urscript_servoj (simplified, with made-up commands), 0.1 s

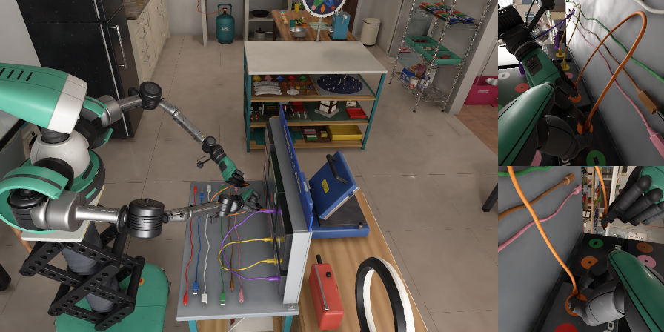R joints 90 7 -121 58 10 -4 30, 681 73 846, 78 2 -62, -1 100 1, 2, tips 17 34 124, 16 57 126, 7 45 63, -10 43 56, -22 42 51. L joints 95 56 -118 90 -10 8 31, 618 206 866, 77 1 -64, -1 100 -1, 2, tips 15 -34 124, 16 -58 126, 7 -45 63, -10 -43 56, -22 -42 51. Torso joints 263. Base. Camera 568 -888 1840, 5 78 -62, 100 -5 2
right: servoj([1.5705, 0.1282, -2.1076, 1.0154, 0.1779, -0.0648, 0.5279])
right: rq_move(251)
right: set_thumb([0.017, 0.034, 0.124])
right: set_index([0.016, 0.057, 0.126])
right: set_middle([0.007, 0.045, 0.063])
right: set_ring([-0.010, 0.043, 0.056])
right: set_little([-0.022, 0.042, 0.051])
left: servoj([1.6511, 0.9748, -2.0652, 1.5752, -0.1705, 0.1341, 0.5418])
left: rq_move(249)
left: set_thumb([0.015, -0.034, 0.124])
left: set_index([0.016, -0.058, 0.126])
left: set_middle([0.007, -0.045, 0.063])
left: set_ring([-0.010, -0.043, 0.056])
left: set_little([-0.022, -0.042, 0.051])
set_torso([0.263])
set_base([0.000, 0.000, 0.0000])

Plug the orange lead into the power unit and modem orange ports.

right: servoj([1.5627, 0.1246, -2.1109, 0.9649, 0.1694, 0.0096, 0.5178])
right: rq_move(255)
right: set_thumb([0.018, 0.062, 0.112])
right: set_index([0.021, 0.029, 0.112])
right: set_ring([-0.011, 0.042, 0.056])
left: servoj([1.6492, 0.9712, -2.0643, 1.5698, -0.1696, 0.1362, 0.5422])
left: rq_move(255)
left: set_thumb([0.016, -0.044, 0.121])
left: set_index([0.018, -0.048, 0.123])
left: set_middle([0.007, -0.045, 0.062])
left: set_ring([-0.011, -0.042, 0.056])
set_base([0.000, 0.000, 0.0001])
